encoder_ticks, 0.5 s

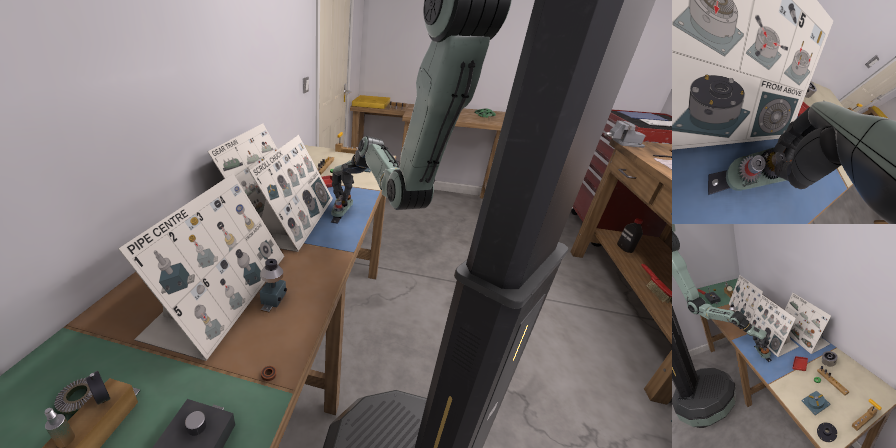R joints 33 11 86 15 -59 -25, 600 -254 75, 5 -1 -100, 98 -20 5, 10, tips 15 40 148, 29 70 151, 9 68 149, -13 52 67. Torso joints 838. Base. Camera -275 648 654, 62 -62 -49, -69 -72 3
2419,2170,3023,2224,1372,1769,10,15,40,148,29,70,151,9,68,149,-13,52,67,838,0,0,2048

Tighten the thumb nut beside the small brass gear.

2422,2177,3016,2241,1356,1737,11,15,39,148,29,71,151,9,69,149,-13,51,68,838,0,0,2048
